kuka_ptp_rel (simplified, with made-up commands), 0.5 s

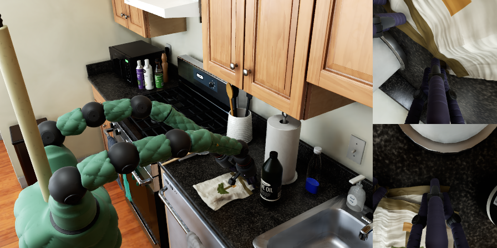R joints 1 73 9 43 -28 35 -22, 799 -143 19, 37 4 -93, 56 -80 19, 24. L joints -10 78 5 54 -57 14 -50, 801 -41 19, 58 -18 -79, -76 23 -61, 12. Torso joints 372. Camera -7 -1103 1027, 39 78 -49, 88 -48 -5

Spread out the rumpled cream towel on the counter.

R: PTP_REL {A1 0.08, A2 -0.55, A3 0.45, A4 0.55, A5 -0.38, A6 -0.80, A7 0.44}
R: GRIP(8.9)
L: PTP_REL {A1 -0.17, A2 -0.37, A3 0.86, A4 -0.32, A5 -1.73, A6 0.08, A7 1.60}
L: GRIP(1.6)
